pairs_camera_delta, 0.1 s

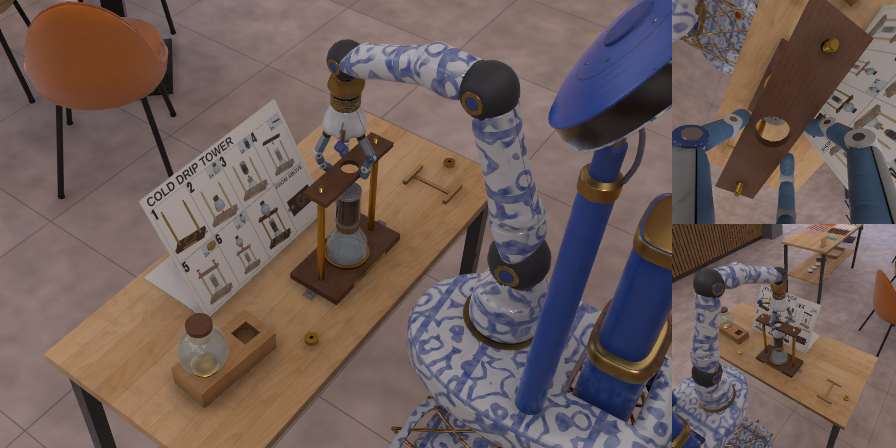R 17 -126 1736, -1 70 71, -80 -43 41, 62, tips 0 -51 147, 27 20 145, -26 20 146. Base. Camera 1435, 1 -70 -71

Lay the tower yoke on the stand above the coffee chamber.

position x=+0 y=+1 z=+0 rotation rx=-0.1 ry=+0.0 rz=+0.0 grip=+4 thumb thumb_x=+0 thumb_y=-2 thumb_z=+0 index index_x=+3 index_y=+0 index_z=+0 middle middle_x=-3 middle_y=+0 middle_z=+0 | base forward=+0 left=+0 turn_left=+0.0
